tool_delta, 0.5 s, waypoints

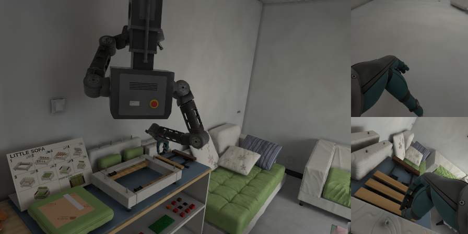R -43 694 1607, 0 100 -1, 70 1 71, 40, tips 15 18 124, 24 73 125, 6 74 125, -10 43 55. L -212 -47 1828, -69 54 48, -40 27 -88, 96, tips 15 12 123, 21 -106 124, 4 -106 125, -13 -107 122. Base. Camera 864, 2 25 97, 100 -9 0

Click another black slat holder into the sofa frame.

R422400497500500496485t502526493i498486497m500487495r500500500 L500500499
